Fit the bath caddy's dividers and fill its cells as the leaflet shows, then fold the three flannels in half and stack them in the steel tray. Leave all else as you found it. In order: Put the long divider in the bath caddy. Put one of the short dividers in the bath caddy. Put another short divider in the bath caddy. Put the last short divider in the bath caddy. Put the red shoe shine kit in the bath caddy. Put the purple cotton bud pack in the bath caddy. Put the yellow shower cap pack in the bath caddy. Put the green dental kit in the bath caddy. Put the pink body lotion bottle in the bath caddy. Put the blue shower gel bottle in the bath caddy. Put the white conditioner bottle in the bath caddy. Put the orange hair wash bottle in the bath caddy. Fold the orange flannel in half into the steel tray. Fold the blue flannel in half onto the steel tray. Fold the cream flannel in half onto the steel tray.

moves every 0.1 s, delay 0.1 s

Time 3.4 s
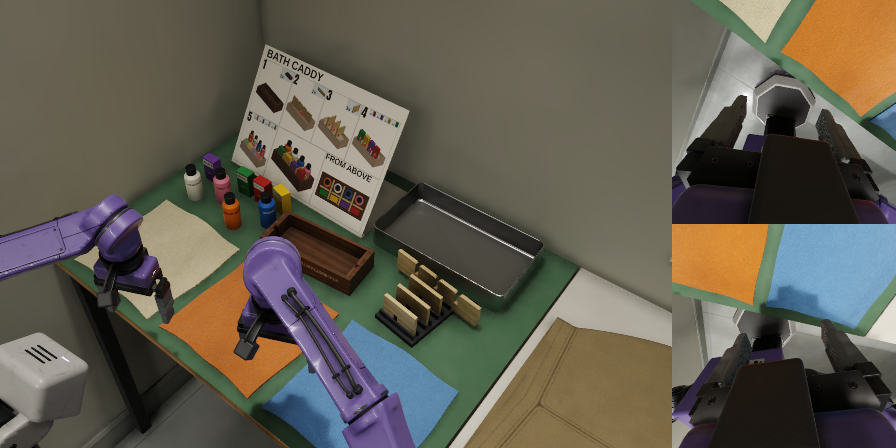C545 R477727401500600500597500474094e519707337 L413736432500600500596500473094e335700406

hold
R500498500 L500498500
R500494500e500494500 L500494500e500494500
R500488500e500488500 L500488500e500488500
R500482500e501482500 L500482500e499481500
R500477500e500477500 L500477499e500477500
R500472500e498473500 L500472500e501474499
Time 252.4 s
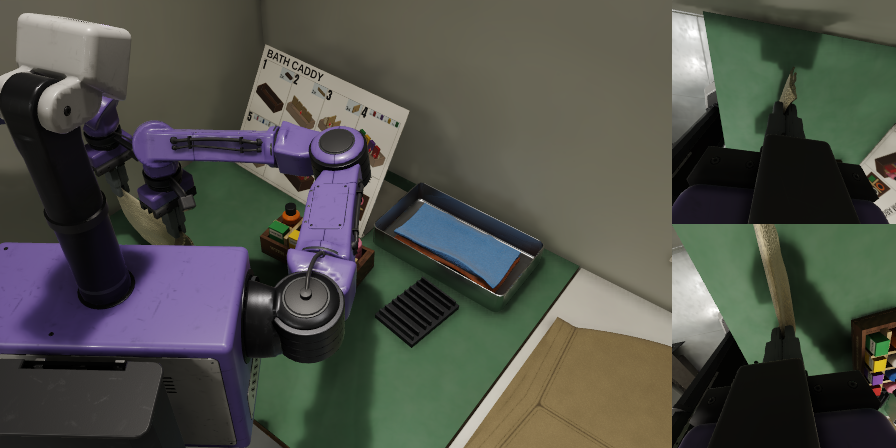C545 R421732480499600500567500574005e501669456 L387733510500600500567500574005e345641448

R500471500e500484497 L500470500
R500470500e499484497 L500470500
R501470500e498484497 L500470500
R500471499e499484496 L500471500
R500476499e498487497 L500477500
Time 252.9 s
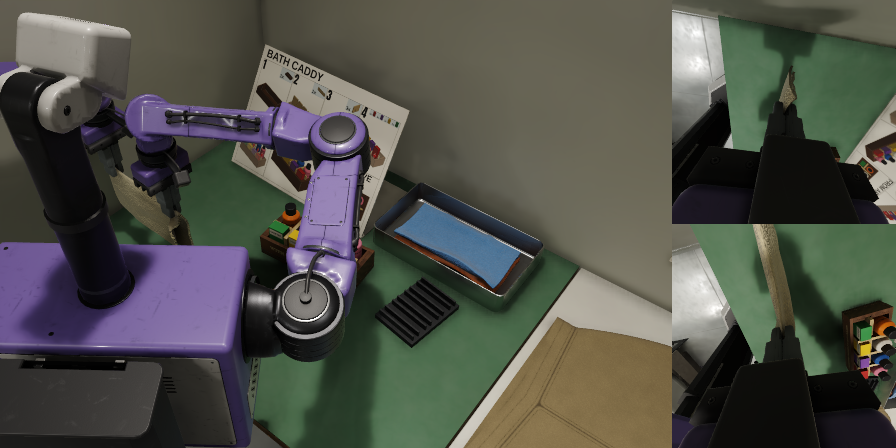C545 R421719480500600500567500574005e501662455 L387719510500600500567500574005e344635444

R500483499 L500483500
R500491500 L500491500
hold
hold
hold
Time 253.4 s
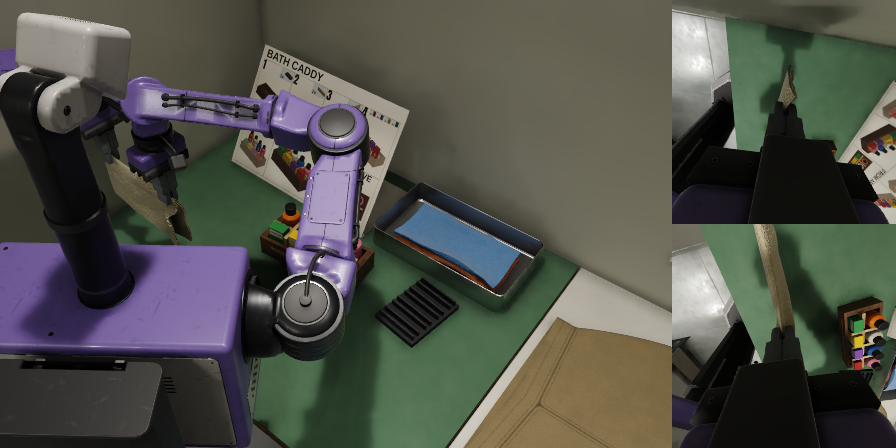C545 R421711480500600500567500574005e501658454 L387712510500600500567500574005e345633442

hold
hold
hold
hold
hold
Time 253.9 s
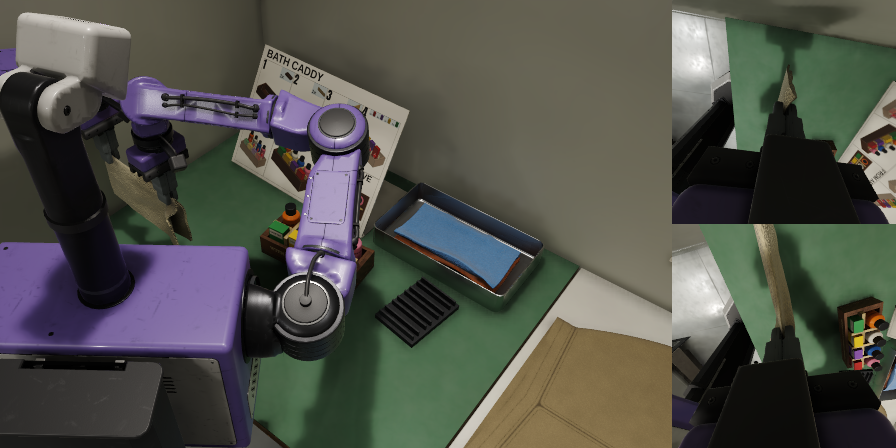C545 R421712480500600500567500574005e501658454 L387712510500600500567500574005e345633442

hold
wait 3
B501500494
B503500484
B505500471
R503500501 L502500501 B507500460
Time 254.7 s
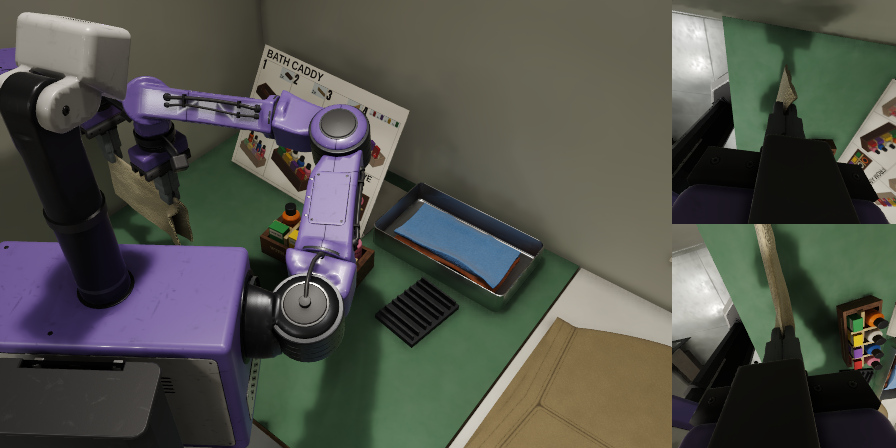C545 R423711480500600500568500573005e502658453 L389712511500600500568500573005e346633444

L503500501 B508500450
B510499441
B511499434
R501500500500501500500 B513499428
L501500500 B513499424
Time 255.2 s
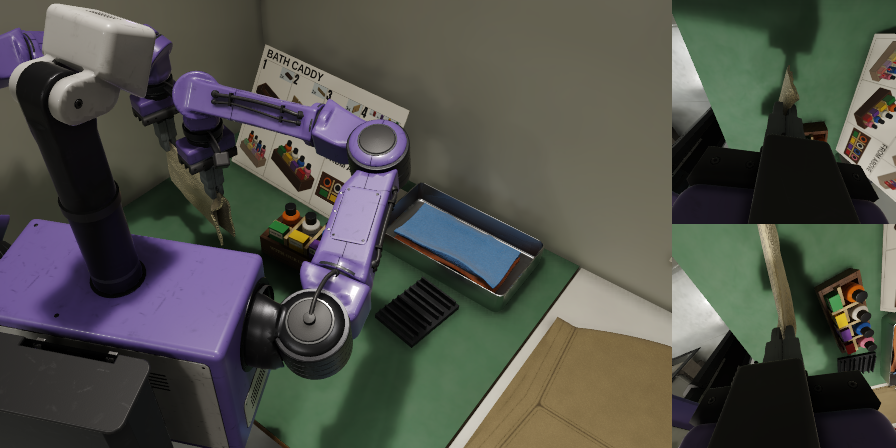C545 R445711484500600500581500559005e518658441 L418712521500600500581500559005e363633463

B514499421
B514499420
L501499499 B514499420
B513499422
B513499427
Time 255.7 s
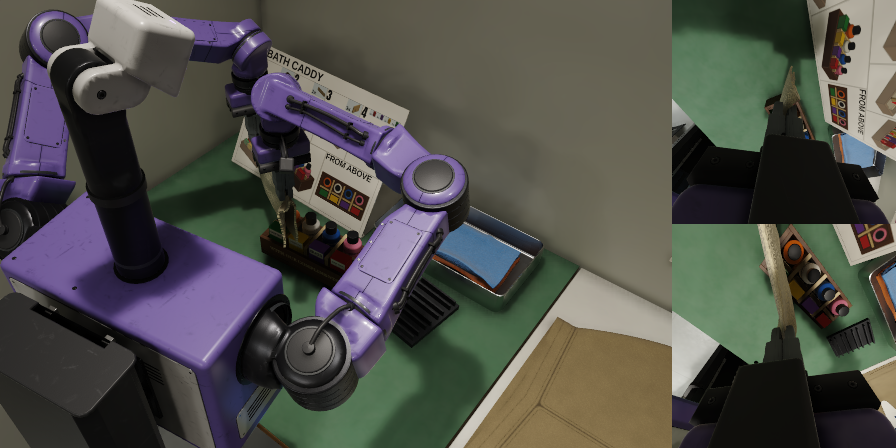C545 R479712481500600500595500533005e536658419 L464712524500600500594500533005e393633485

B512499433
B511499439
B509499447
L498499500 B507499458
B505500469
